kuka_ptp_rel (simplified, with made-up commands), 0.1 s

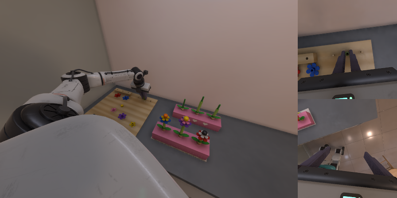R joints -29 130 54 112 128 -92 51, 366 -246 339, 0 0 -100, 0 -100 0, 128. L joints 41 74 -49 79 69 -63 32, 500 589 34, 30 16 -94, 46 -89 0, 16. Torso joints 392. Base. Head 51 40. Camera 124 66 551, 48 60 -64, 78 -63 0

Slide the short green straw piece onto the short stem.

L: GRIP(14.1)
